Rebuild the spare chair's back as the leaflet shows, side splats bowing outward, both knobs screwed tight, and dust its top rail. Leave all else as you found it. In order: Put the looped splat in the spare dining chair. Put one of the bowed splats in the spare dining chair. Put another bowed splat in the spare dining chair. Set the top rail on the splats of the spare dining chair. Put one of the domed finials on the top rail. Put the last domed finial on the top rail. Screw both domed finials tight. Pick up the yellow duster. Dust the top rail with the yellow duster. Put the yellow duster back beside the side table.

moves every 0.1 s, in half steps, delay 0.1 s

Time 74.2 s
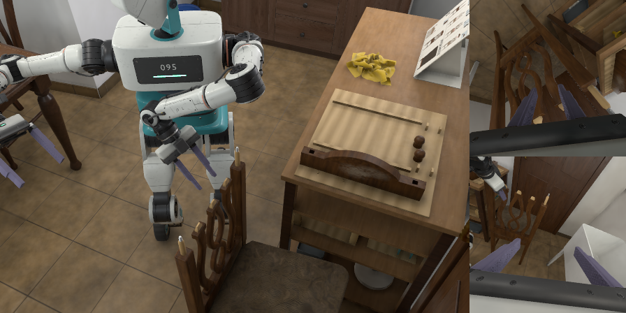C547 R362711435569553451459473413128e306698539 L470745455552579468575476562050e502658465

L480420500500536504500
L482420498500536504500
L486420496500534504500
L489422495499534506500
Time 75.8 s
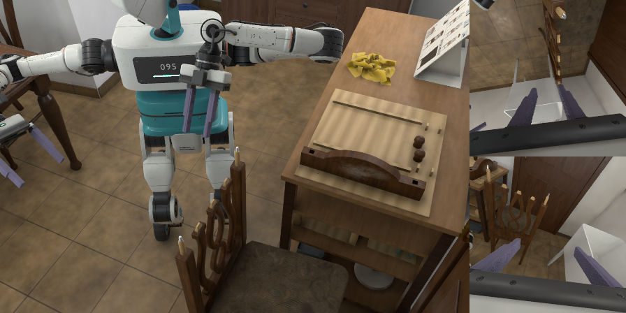C547 R362711435569553451459473413128e306698539 L469692451478582447590497457050e557653492

L540500482499536506500
L544506481499536506516
L550514481497536506500
L556520482496536504500
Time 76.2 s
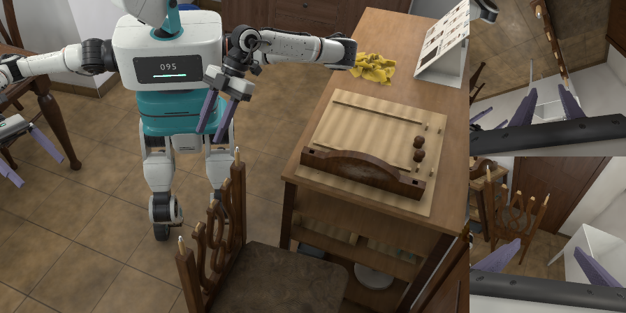C547 R362711435569553451459473413128e306698539 L477692447459580456575502434050e569666502

L564528485496536504500
L572534486494536503500
L580540491492536501500
L585546495490536501500
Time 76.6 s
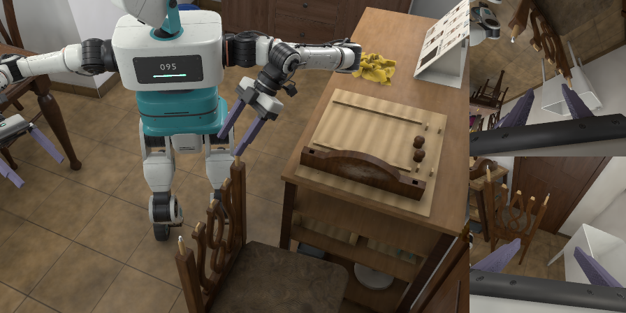C547 R362711435569553451459473413128e306698539 L491698443445577467553502415066e577677515

L588548502490532499500
L592550508488530499500
L591550514488528499500
L590548520488526497500
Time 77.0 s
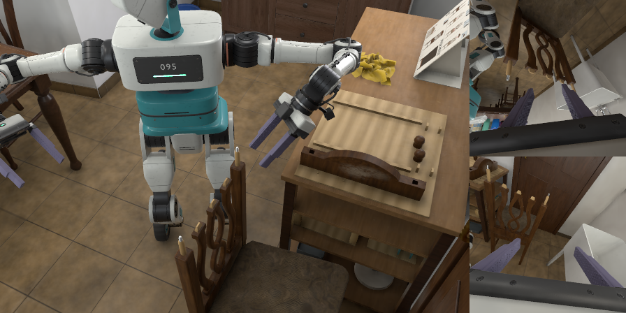C547 R362711435569553451459473413128e306698539 L511708444437574476530495405066e580682526

L592548526487524494500
L591548530487524494500
L591544534489522493500
L590542538489520491500
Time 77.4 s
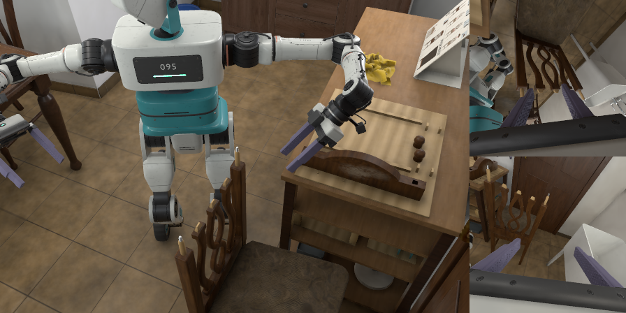C547 R362711435569553451459473413128e306698539 L532719449434573481511485402066e581683536

L590542544489520489500
L589540548491518487500
L591536550492518483500e501502526
L593532552494518479500e500502522
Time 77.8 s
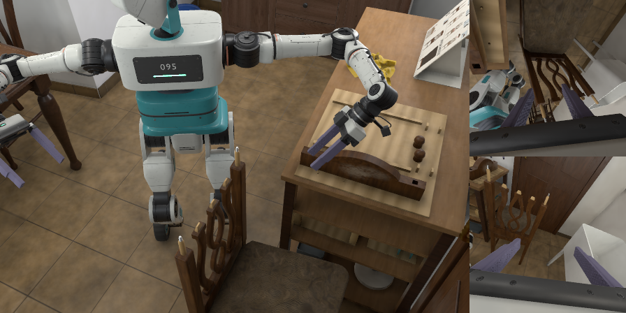C547 R362711435569553451459473413128e306698539 L552728459437576485495477403066e581682543

L593528552497518475500e500500518
L591524550499516472500e500498516
L584516543504516468500e499500510
L576508537506514464500
